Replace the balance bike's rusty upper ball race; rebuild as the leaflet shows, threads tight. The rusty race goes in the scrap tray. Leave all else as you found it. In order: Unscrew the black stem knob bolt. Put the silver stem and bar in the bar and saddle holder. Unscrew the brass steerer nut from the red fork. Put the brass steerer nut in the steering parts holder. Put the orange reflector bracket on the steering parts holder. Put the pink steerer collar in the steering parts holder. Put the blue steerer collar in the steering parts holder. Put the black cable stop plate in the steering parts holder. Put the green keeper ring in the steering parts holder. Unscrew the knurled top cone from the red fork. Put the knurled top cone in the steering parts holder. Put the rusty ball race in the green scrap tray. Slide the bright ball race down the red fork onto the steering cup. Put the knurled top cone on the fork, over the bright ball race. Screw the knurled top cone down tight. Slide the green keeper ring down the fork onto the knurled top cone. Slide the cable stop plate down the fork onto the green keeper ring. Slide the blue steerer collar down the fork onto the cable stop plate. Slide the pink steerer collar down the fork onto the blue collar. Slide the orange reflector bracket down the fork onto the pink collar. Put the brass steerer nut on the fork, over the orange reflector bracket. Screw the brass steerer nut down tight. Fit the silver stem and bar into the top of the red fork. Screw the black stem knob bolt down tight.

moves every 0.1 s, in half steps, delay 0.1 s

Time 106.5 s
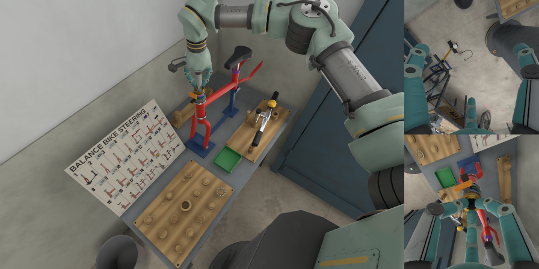C555 R491625386500600501484499599014t500485647i512508647m487508647e556559358 L423574205500600500556500583142t500582647i571459647m429459647e443538142

R504512497498464500500i507499502
R504512497500484500500
hold
hold
R504506499500500498500t500492502i507502501m497503501
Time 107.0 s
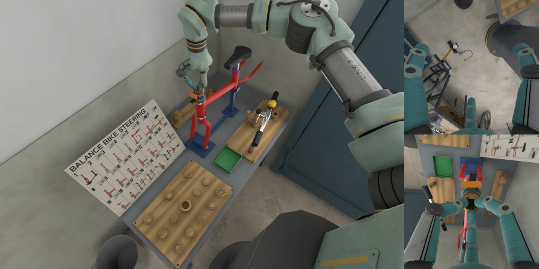C555 R491625386499600500455499589015t500484647i514506647m486508647e556559358 L423574205500600500556500583142t500582647i571459647m429459647e443538142

R504500499500504498500i507503501
R504496497500514498500
R504492497500526500500t500501500i500502500m499500500
R506490497500550500500t500512496i488496496m509494496
R506490497500576502500t500521491i476489488m520487488
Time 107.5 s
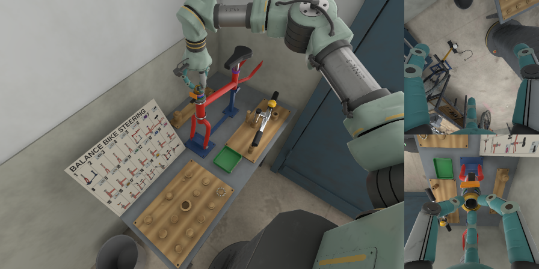C555 R491625386500600500464500593024t500479648i519509647m485509647e556559358 L422574206500600500556500583142t500582647i571459647m429459647e443538142

R504494497500604500500t500526485i469484478m529483478
R502496498500622500500t500497502i503503503m495503503
R502498500500632500500i507505505
R502498500500636500500t500493504i508505505m491505505
R502498500500636502500t500496501i505503502m495503502
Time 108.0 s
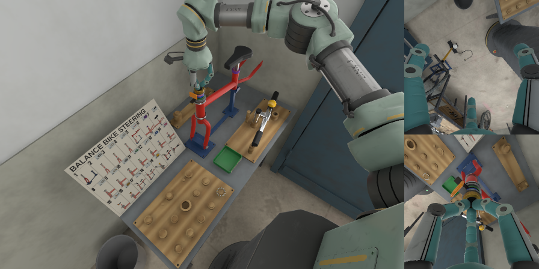C555 R491624386500600500534500594005t500488645i509505645m492505644e556559358 L423574206500600500556500583142t500582647i571459647m429459647e443538142

R502498498500636502500t500499500i502501501
R504498497500636500500
R504498497500636500500
R504498497500638500500
R502496498500636500500
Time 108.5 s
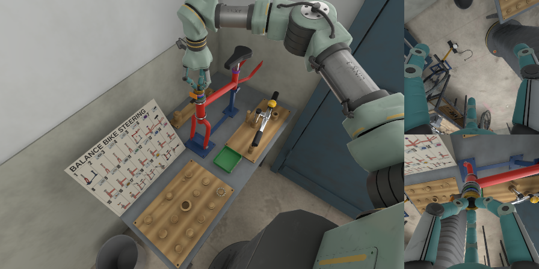C555 R491624386500600500599500510015t500485647i514508647m487507646e557561358 L423574206500600500556500583142t500582647i571459647m429459647e443538142

R502496498500636500500
R502498498500636500500
R504498497500636500500
R504498497500636500500
R504496497500636500500
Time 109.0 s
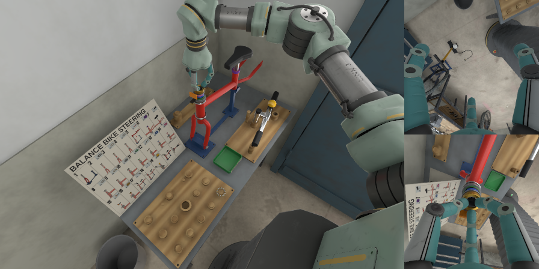C555 R491624386500600500561500421015t500485647i514507647m487507646e557563359 L422574206500600500556500583142t500582647i571459647m429459647e443538142

R502498498500636500500
R502498498500638500500
R502498500500638500500
R502498500500636500500
R504498497500636500500
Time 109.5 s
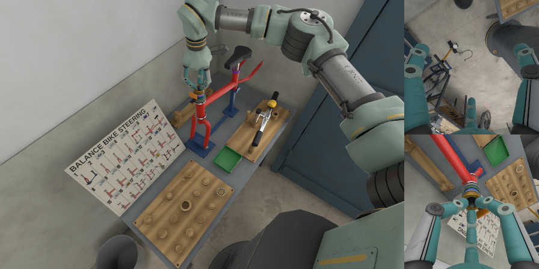C555 R491624386500600500474500403015t500485647i514507647m487507646e557566359 L423574206500600500556500583142t500582647i571459647m429459647e443538142

R502496498500636500500
R504496497500636500500
R502498498500636500500
R502498498500630500500
R502502498500604500500
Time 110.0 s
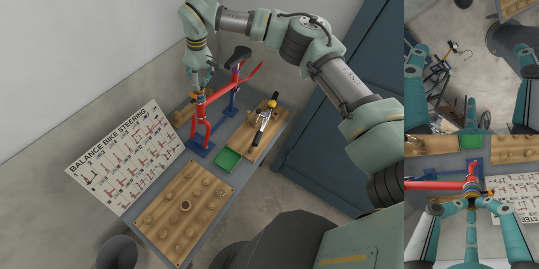C555 R491624386500600500402500481015t500485647i514507647m487507646e557569359 L423574206500600500556500583142t500582647i571459647m429459647e443538142

R502506498500572500500
R504510497500542500500
R502514498
R504512497500504500500
R504512499500488500500i500501500
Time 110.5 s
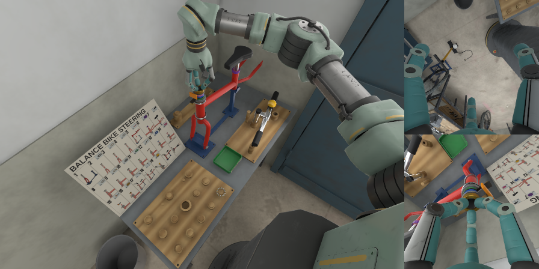C555 R491625386500600500403500525014t500485646i513507646m487507646e557571360 L423574205500600500556500583142t500582647i571459647m429459647e443538142

R504512499500462500500
R502510502500432500500t500499501
R502510502502404500500t500498501i502500501
R503510504502384500500
R504510501502372500500i503500501
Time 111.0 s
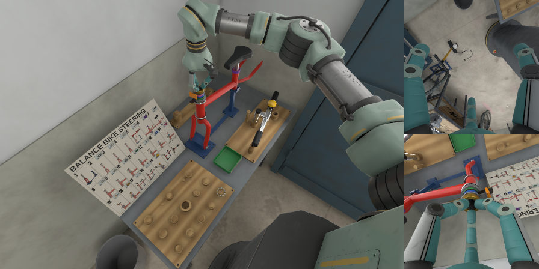C555 R491626386500600500401500485012t500486646i511508646m487507646e557570359 L423574205500600500556500583142t500582647i571459647m429459647e443538142

R504510501500368500500t500497502
R502510502500368500500i503500502m500501501
R502510502500368500500i504500502
R502510502500366500500
R502510502500366500500t500496502
